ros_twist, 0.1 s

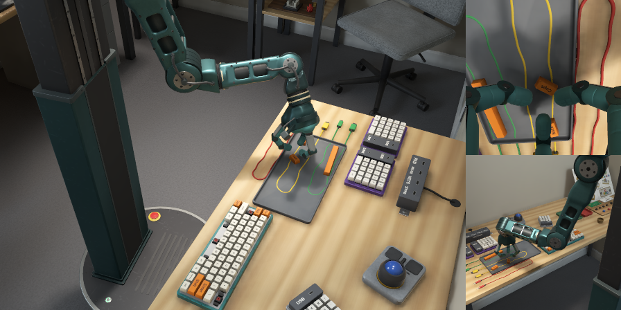R 462 92 848, 0 0 -100, -73 68 0, 28, tips 0 -23 137, 19 11 137, -19 11 136. Base. Camera 602 -924 1784, -22 69 -69, 95 30 0

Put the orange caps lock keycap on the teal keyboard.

twist: {linear: {x: 0.001, y: -0.009, z: -0.111}, angular: {x: 0.00, y: 0.00, z: 0.00}}
gripper: {position: 0.028}
thumb: {thumb_x: 0.000, thumb_y: 0.000, thumb_z: 0.000}
index: {index_x: 0.000, index_y: 0.000, index_z: 0.000}
middle: {middle_x: 0.000, middle_y: 0.000, middle_z: 0.000}
cmd_vel: {linear: {x: 0.000, y: 0.000}, angular: {z: 0.00}}
